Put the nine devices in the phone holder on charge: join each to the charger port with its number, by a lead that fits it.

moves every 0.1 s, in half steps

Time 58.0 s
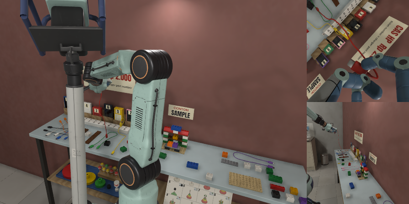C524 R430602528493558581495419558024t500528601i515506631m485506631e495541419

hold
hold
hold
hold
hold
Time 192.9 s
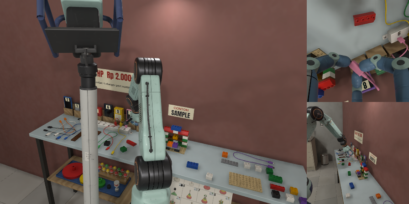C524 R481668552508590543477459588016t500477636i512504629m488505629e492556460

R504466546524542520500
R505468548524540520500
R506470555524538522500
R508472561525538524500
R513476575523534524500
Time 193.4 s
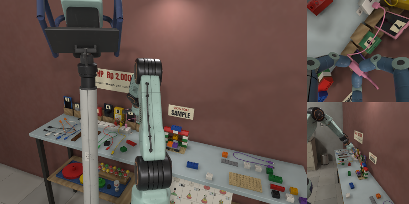C524 R483660567510580559519441578016t500477636i512504629m488505629e493557461

R517480586522528520500
R521490587518520512500
R523500579513510505500
R520508562508506500500
R516512545506504499500
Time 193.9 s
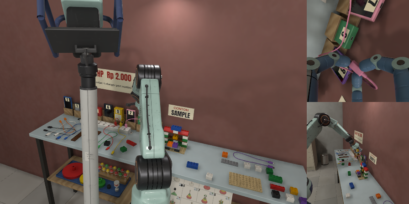C524 R488659588512574566534434567016t500477636i512504629m488505629e493565472

R509508525
hold
hold
hold
Rt500485503
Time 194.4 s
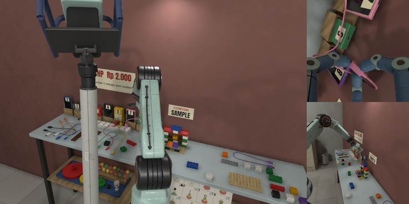C524 R489660590512573567534433566016t500477636i512504629m488505629e493567475

Rt500484503
Rt500484502
Rt500483501
Rt500483500
Rt500483499
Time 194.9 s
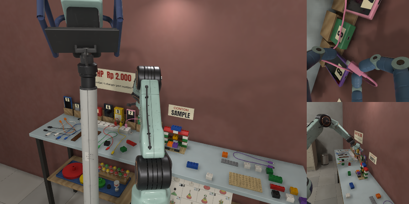C524 R489660590512573567534433566035t500449640i512504628m488505629e493567475

Rt500481500
Rt500480499
Rt500483499
Rt500486498
hold
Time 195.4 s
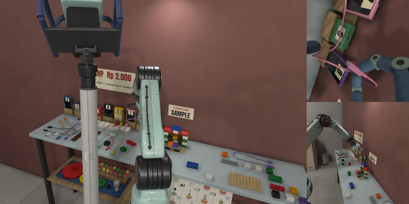C524 R489660590512573567534433566052t500424638i512504628m488505629e493567475

hold
Rt500502506
Rt500499504
Rt500497503
Rt500491500
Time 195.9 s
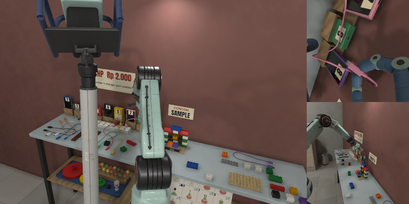C524 R489660590512573567534433566054t500419642i512504628m488505629e493567475

Rt500490499
Rt500489498
Rt500489496
hold
hold
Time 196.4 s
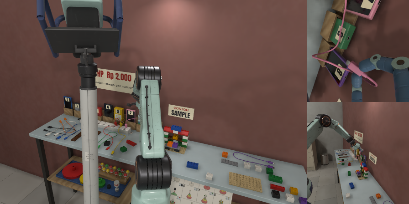C524 R489660590512573567534433566065t500404638i512504628m488505629e493567475

R497508512504500499500
R495518523511502496500
R491524529515502497500
R492522527517502498500
R492522525517502498500
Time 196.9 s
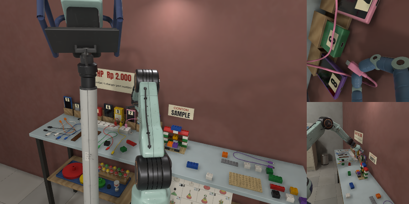C524 R487665596515565575534426558065t500403638i512504628m488505629e491572479

R493524523517500498500
R493524519517500498500
R494526515513500499500
R496516509506500499500
hold
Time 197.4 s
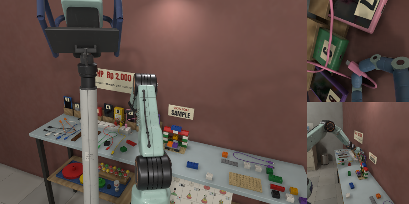C524 R486670600516557581533420550065t500403638i512504628m488505629e489578484

hold
hold
R502502499507498496500
R502506499514496491500
R500508500519496490500
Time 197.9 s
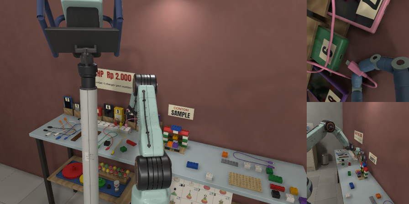C524 R486671600517551585529415545065t500403638i512504628m488505629e489579484

R498508500516496492500
R498510500512496494500
R500512500
R500514500
R500510500
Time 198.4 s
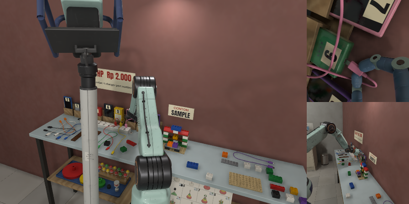C524 R486673600516544588525412540065t500403638i512504628m488505629e489582486

R502506499
R504506499499500498500
R500506500494500488500
R496506501490500481500
R496504501493500486500
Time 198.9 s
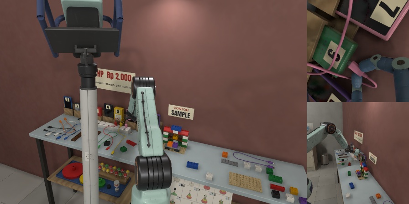C524 R486674600520546586517411543066t500403638i512504628m488505629e488583487

hold
hold
R500504500489502504500
R500504498480502508500
R500502498475500509500
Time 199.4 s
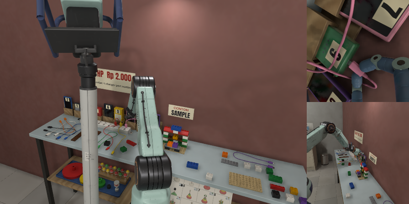C524 R486675599520555581519416551066t500403638i512505629m488505629e488582486

R499502498477498509500
R496502499486498507500
R498502500493500503500
hold
hold
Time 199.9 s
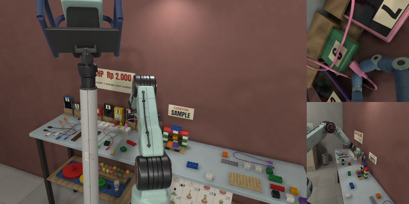C524 R485675599518562576522422559066t500403638i512505629m488505629e489580485

R499504498t500498499
hold
R499504498
Rt500499500
hold
hold
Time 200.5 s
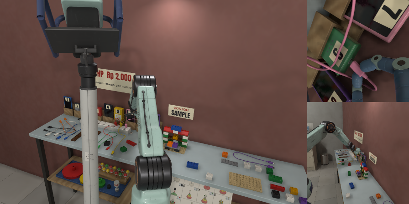C524 R485675599518562576522422559068t500401637i512506629m488505629e489580485

Ri493497501m507497501
hold
hold
Ri492497498m508498498
Rm508498498
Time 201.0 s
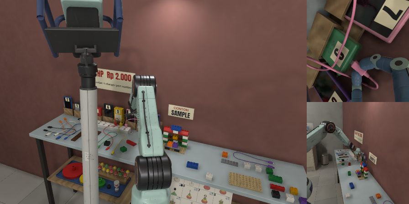C524 R485675599518562576522422559067t500401637i512505634m488504633e489580485

Ri492497498
Rm508498498
hold
hold
hold
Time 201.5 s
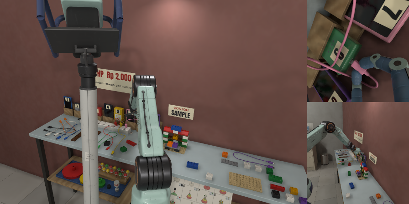C524 R485675598518562576522422559067t500401637i513505636m489504635e489580485

R499504498
R499504494
R499504494
hold
hold
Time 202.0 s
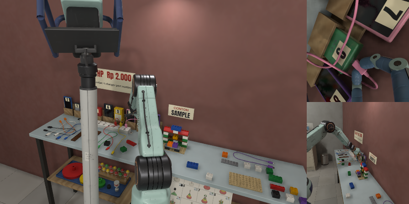C524 R485675597518562576522422559067t500401637i513505636m488504636e488580485

hold
R498504501
R498506501
R496508501
R496508499
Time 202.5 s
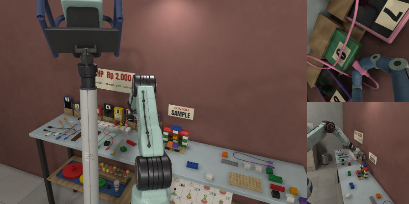C524 R485675597518562576522422559067t500401637i513505636m489505636e488580485

R500508502
R503508503
R501508502
R498508500
hold
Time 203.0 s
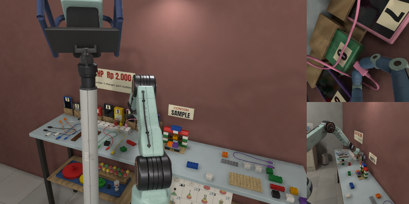C524 R485676597518563576522422559067t500401637i513505636m488504636e488580485

hold
R500502502
hold
Rt500511507i506504500m493504500
Ri507505500m493505500
Ri510508504m490508504
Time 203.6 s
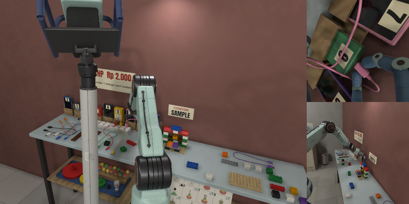C524 R485677597518563576522422559068t500410643i517508636m484507635e488580485

Ri513509506m487509506
Ri506505505m494505505
Ri501501504m498501504
Rt500499500i499500503m503498503
Rt500498499i500500503m505496502
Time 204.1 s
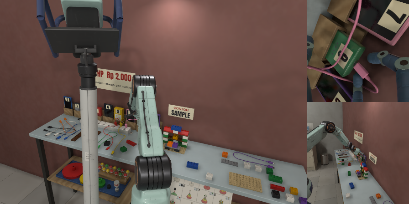C524 R485676597518562576522422559079t500411644i524513643m478513643e488580485

Rt500497498m503497502
Rt500497498i501501502m498501503
Ri500500502m495503503
hold
Rt500499500i499500501m495504502
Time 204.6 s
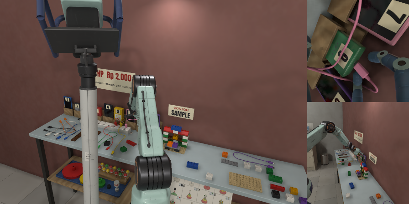C524 R485676597518562576522422559081t500408642i525514646m478512645e488580485

Rm492506503
R504494501496502499500m491508503
R503482503487506501500m490509503
R503472505481508502500m489511503
R503468507475508502500m491513503
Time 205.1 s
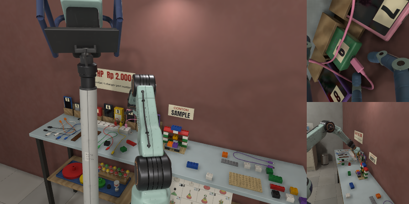C524 R485673597521570569525428565084t500407642i525514646m473512646e488579484

R502472509469508503500m494515503
R496480507472506504500i500502501m497516503
Ri500503501m499515502
Ri501504501m502514501
Ri502505501m505512500
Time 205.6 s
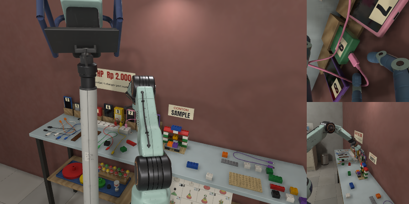C524 R485670597522580556529439574086t500407642i524514646m471514648e487581485

Ri502505501m508510499
Rt500509503i502506501m511508498
Rt500524509m512507497
Rt500527510i502507501
Rt500528507m504505499
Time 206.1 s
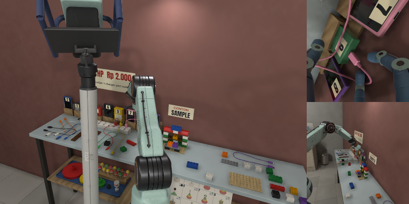C524 R485670597522579557529439574064t500431651i524514646m482516644e487581485

Rt500528504i503508501m497504502
R501500506500500500500t500528501i503509501m490503503
Rt500524499m485501504
Rt500517497i504510502m481499504
R503500505
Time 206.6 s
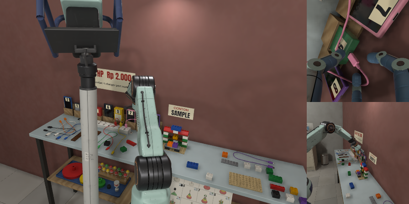C524 R484669597522579557529439574047t500467652i523514646m468513648e487581485

hold
Rt500509495i502501501m515502496
Rt500508496i503501501m521503496
Ri504502502
Rt500493498i509507498m497505498
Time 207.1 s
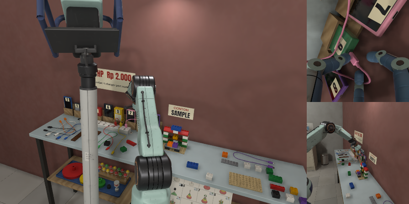C524 R485669597522579557529439574033t500477647i525512646m482514645e488581485

R501504504t500491493i503504487m491502488
R501506506t500493487m490502488
Rt500497488i499501490m496501491
Rt500503492i494497496m505497497
Rt500504497m505497499
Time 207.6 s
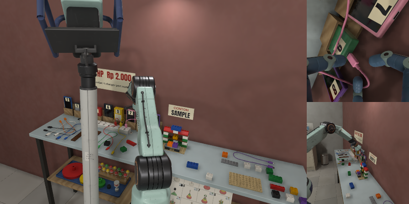C524 R485670598522579557529439574039t500471634i524513633m477513633e487582486

Rt500504499i495498500
Rt500506499i496498500m505498500
Rt500507500i496498500m504498500
R500500500t500505500i496498500
Rt500503500
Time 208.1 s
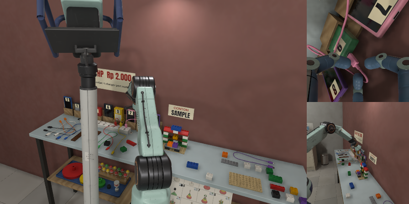C524 R485670598522579557529439574025t500479633i518510633m483510633e487582486

R501500502t500510500i496498500m504497500
R504498507i496497500
R506496510t500504500i496497500m504498500
R505496505t500503500i496497500m505498500
Rt500500499i499501500m501500500
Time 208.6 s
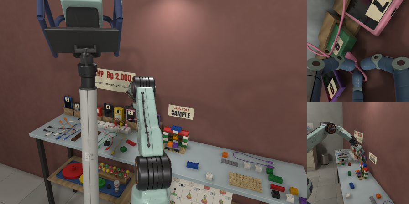C524 R486669599522579557529439574012t500487633i513506632m487506633e488583486

Rt500504497i495499497m505498497
R500502500t500504497i495499497
R499506498t500504498i495499497m505498497
R496508493t500503499i496499498m504498498
R494508490t500501501i499500500m501499500
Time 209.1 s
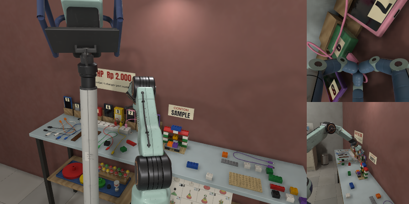C524 R485670598522579557529439574002t500492630i508505630m492505630e488582486

R494508490i499499500m501499500
Rt500501500i498498499m502498499
Ri497498499m503498499
Rt500501500i498499500m502499500
Ri499499500
Rt500503499i496497498m505497498
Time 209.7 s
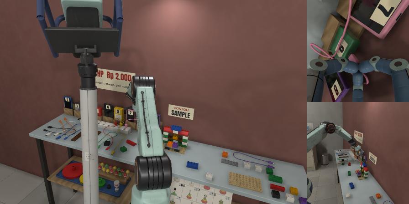C524 R485671597522579557529439574002t500492631i509505631m491505631e487582486

Rt500504497i493496495m507496495
R500506500t500505497i492495495m508495495
R500510500t500505497i491495494m509495494
R500516502t500505497i491494494m509494493
R500520502t500505497i490493493m510494493
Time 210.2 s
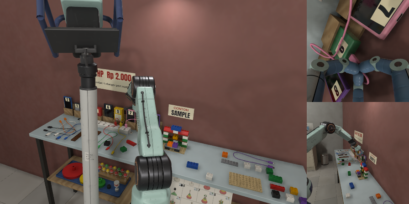C524 R485671597522579557529439574001t500495629i509506631m492506631e487582486

R500522502t500505497i489493492m511493492
R501516502m511493491
R503516503t500506497i488492491m512492491
R503516505t500506496i487491490m513492490
R503514505
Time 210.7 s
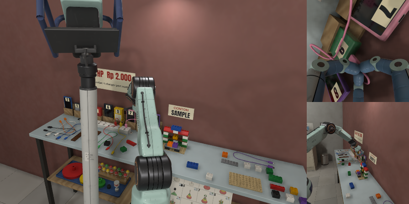C524 R485672598522579557529439574001t500495629i509506631m492506631e487583486

R502514500t500507496i486491489m514491489
R500514498t500507495i485490488m515490488
R499514496
R499514496t500508494i484489486m516489486
hold
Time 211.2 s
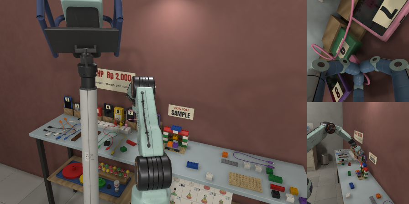C524 R484672597522579557529439574001t500496629i509506631m492506631e487582486

R501514502t500509494i483489485m517489485
hold
Rt500510493i482488484m518488484
Ri481488483m519488483
hold
R501512502
R501504502t500503497i488492490m511492490
R502496500t500492502i500499498m499499498
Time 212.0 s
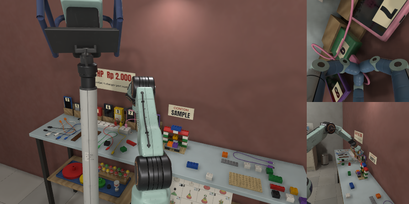C524 R485672597522579557529439574001t500495629i509506631m492506631e487582486

R502494500t500486504i507503501m492503501
R500492500t500485504i509505502m491505502
R497484495t500491502i509506502
R495478486i504503501
R490478473i501501500m499501500
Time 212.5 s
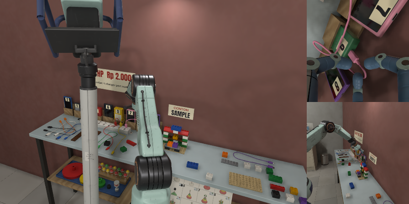C524 R484668595522579557529439574023t500480633i517510633m483510633e487580484

R487484466
R491492477t500501500i499499500
hold
hold
hold
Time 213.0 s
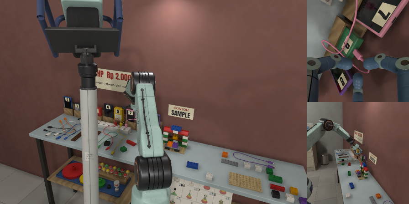C524 R482666591522579557529439574022t500481633i517509632m483510632e487575481

hold
R492498484
R480496464498498501500
R466496443491496502500
R457504428483496504500
